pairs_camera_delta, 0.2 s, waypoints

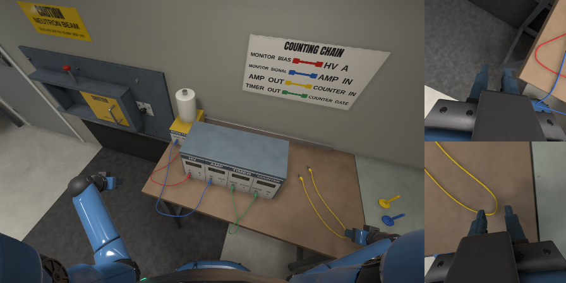R 563 370 740, 13 29 95, 95 23 -20, 34. L -434 180 844, 1 14 99, 100 0 -1, 26. Base. Head 0 52. Camera 876, -1 -62 -79

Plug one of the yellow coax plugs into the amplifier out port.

R: position x=-1 y=-9 z=-20 rotation rx=+0.0 ry=-0.1 rz=+0.0 | L: position x=+0 y=-1 z=+1 rotation rx=-0.2 ry=-0.1 rz=-0.1 | base forward=+0 left=+0 turn_left=+0.0 | head pan=+0.3 tilt=+0.8
